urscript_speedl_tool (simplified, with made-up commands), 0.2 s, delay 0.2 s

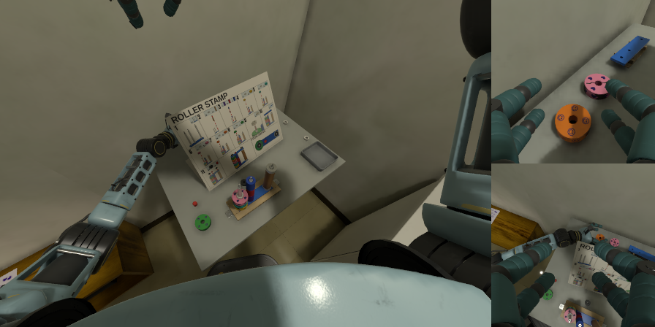R -136 54 305, -56 76 34, 52 0 85, 42, tips 19 -29 131, 19 29 131, -19 29 131, -19 -28 131. L -257 512 547, 26 40 88, 96 0 -28, 64, tips 19 40 131, 19 -40 131, -19 -40 131, -19 40 131. Base. Head -9 55. Camera 586, 0 82 57, 100 0 0

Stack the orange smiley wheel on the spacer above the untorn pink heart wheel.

right: speedl(in_tool([0.000, -0.003, -0.001, 0.00, 0.00, 0.00]), a=5)
right: rq_move(160)
right: set_thumb([0.000, 0.000, 0.000])
right: set_index([0.000, 0.000, 0.000])
right: set_middle([0.000, 0.000, 0.000])
right: set_ring([0.000, 0.000, 0.000])
left: speedl(in_tool([0.000, 0.000, 0.000, 0.00, 0.00, 0.00]), a=5)
left: rq_move(109)
left: set_thumb([0.000, 0.000, 0.000])
left: set_index([0.000, 0.000, 0.000])
left: set_middle([0.000, 0.000, 0.000])
left: set_ring([0.000, 0.000, 0.000])
set_base([0.000, 0.000, 0.00])
set_head([0.00, 0.00])
